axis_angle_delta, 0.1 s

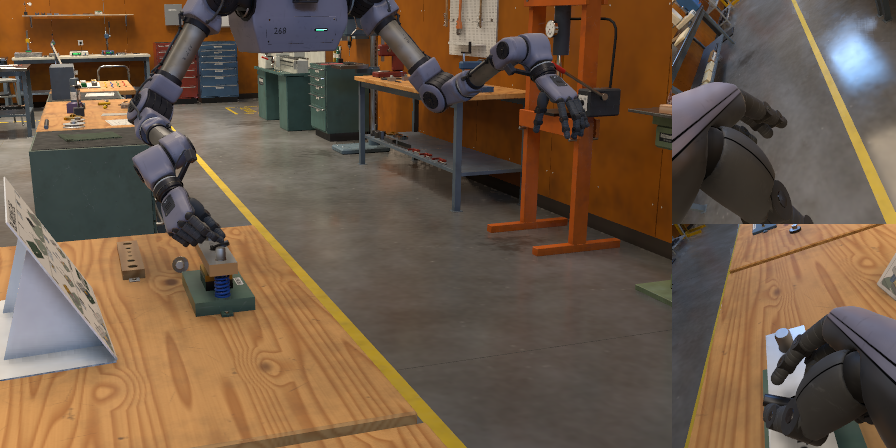R 518 -432 130, 33 67 -66, 82 -55 -16, 8, tips 15 31 124, 22 64 125, 5 44 74, -11 40 66, -27 37 59. L 593 425 293, 0 0 -100, -100 0 0, 96, tips 15 12 123, 26 -105 124, 5 -106 125, -16 -106 122, -40 -102 103. Base. Camera 2068 -1019 571, -85 47 -25, 49 87 -1

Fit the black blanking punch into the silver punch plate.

right position: 0.0 0.0 -1.4; rotation: -0.87 0.21 -0.44 0.1; gripper: 0.5; thumb: 0.0 0.4 -0.1; index: 0.0 -0.4 -0.1; middle: 0.0 0.0 -0.1; ring: 0.0 0.0 -0.1; little: 0.0 0.0 -0.1
left position: 0.0 0.0 0.0
base: 0.0 0.0 0.0
